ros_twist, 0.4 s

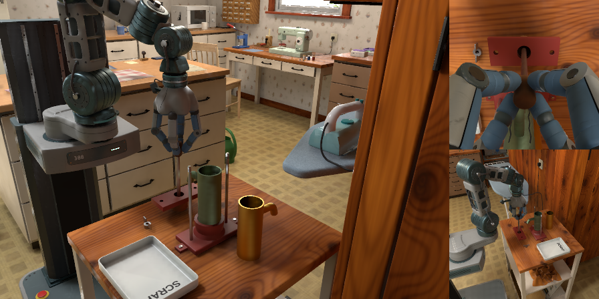R 437 163 197, 0 0 -100, 66 75 0, 17, tips 0 -18 157, 19 0 157, 0 18 157, -18 0 157. Camera 1190 -279 564, -72 57 -40, 62 79 2

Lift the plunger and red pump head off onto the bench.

twist: {linear: {x: -0.001, y: -0.002, z: -0.027}, angular: {x: 0.00, y: 0.00, z: 0.00}}
gripper: {position: 0.024}
thumb: {thumb_x: 0.000, thumb_y: -0.066, thumb_z: 0.033}
index: {index_x: 0.079, index_y: -0.008, index_z: 0.045}
middle: {middle_x: -0.003, middle_y: 0.091, middle_z: 0.053}
ring: {ring_x: -0.089, ring_y: -0.008, ring_z: 0.050}
